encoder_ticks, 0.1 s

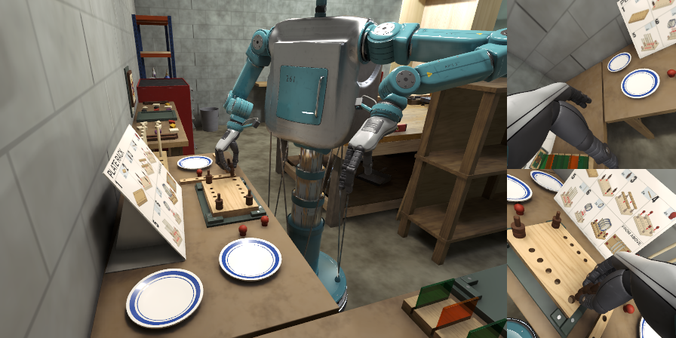R joints 6 35 -45 127 3 -86 71, 318 -156 91, -13 15 -98, 95 -25 -16, 13, tips 15 33 124, 24 60 126, 6 61 125. L joints 56 88 -72 128 47 -51 55, 401 369 243, 0 0 -100, -100 0 0, 96, tips 15 12 123, 21 -106 124, 4 -106 125. Torso joints 426. Base. Camera 1000 613 516, -67 -63 -39, -69 72 1
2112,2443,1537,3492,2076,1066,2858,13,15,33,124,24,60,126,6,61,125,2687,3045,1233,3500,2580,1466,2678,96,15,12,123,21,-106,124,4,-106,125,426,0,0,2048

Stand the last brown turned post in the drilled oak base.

2105,2442,1532,3490,2062,1075,2863,0,16,45,120,22,54,123,6,56,123,2687,3045,1233,3500,2580,1466,2678,96,15,12,123,21,-106,124,4,-106,125,426,0,0,2048
